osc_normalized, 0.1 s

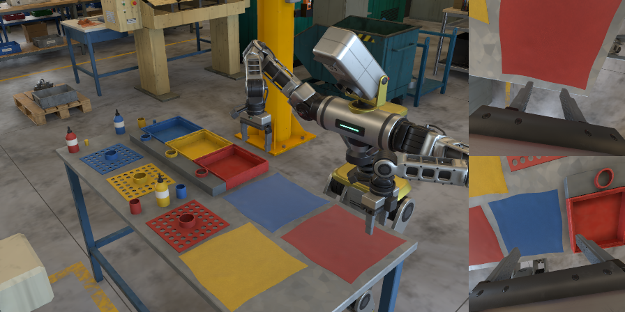R 318 -248 216, 0 0 -100, 0 -100 0, 110. L 314 253 119, 0 0 -100, -100 5 0, 54. Base. Camera 1264 751 904, -57 -67 -47, -75 66 -4

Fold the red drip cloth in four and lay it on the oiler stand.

[0.000, 0.000, 0.000, 0.000, 0.000, 0.000, -1.00, -0.003, -0.001, -0.031, 0.000, 0.000, 0.000, 0.09, 0.000, 0.000, 0.000]
